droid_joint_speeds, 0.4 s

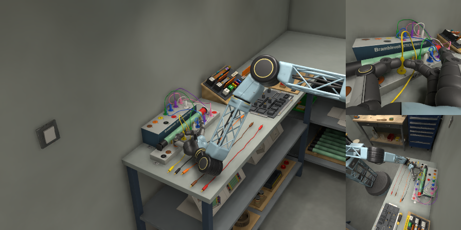R joints 8 83 36 88 28 -100 54, 919 45 63, 80 -60 0, -60 -80 0, 3, tips 0 -17 160, 30 97 176, 0 10 160, -30 103 174. Torso joints 605. Base. Camera 141 1331 1099, 46 -71 -52, -86 -51 -7

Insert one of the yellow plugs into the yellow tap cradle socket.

[-0.02, 0.06, -0.02, -0.05, -0.02, 0.00, 0.02, 1.00, 0.000, 0.000, 0.000, 0.000, 0.000, 0.000, 0.000, 0.000, 0.000, 0.000, 0.000, 0.000, 0.000, 0.000, 0.000, 0.000]
